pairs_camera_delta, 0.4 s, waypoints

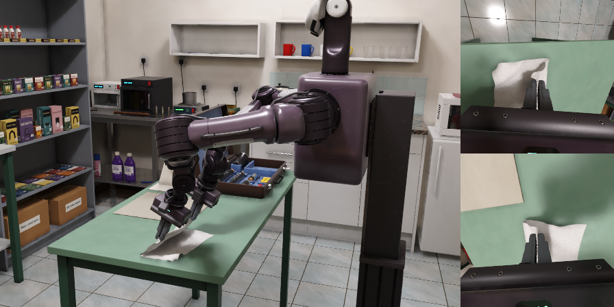R -128 214 1624, -37 86 36, 84 47 -26, 2. L -214 253 1449, -38 85 36, -84 -48 26, 2. Base. Camera 650, 2 -97 -23

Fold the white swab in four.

R: position x=+45 y=+42 z=-10 rotation rx=+3.3 ry=-1.7 rz=+7.7 grip=-2 | L: position x=+42 y=+42 z=-9 rotation rx=+3.3 ry=-1.5 rz=+7.2 grip=-2 | base forward=+0 left=+0 turn_left=+0.0
